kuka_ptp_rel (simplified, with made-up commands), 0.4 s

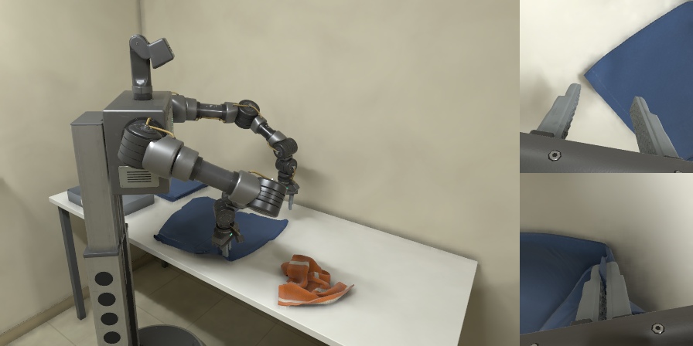R joints 70 12 -118 116 -54 -37 47, 325 -48 40, 7 23 -97, -67 -71 -21, 3. L joints 87 15 -123 67 -57 10 62, 603 210 93, 0 -1 -100, -99 -11 1, 54. Torso joints 850. Base. Camera 224 -1280 850, 16 92 -36, 99 -16 4

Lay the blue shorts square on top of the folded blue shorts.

R: GRIP(0.0)
L: PTP_REL {A1 -5.03, A2 -1.27, A3 -0.68, A4 -4.13, A5 2.93, A6 -1.60, A7 -1.85}
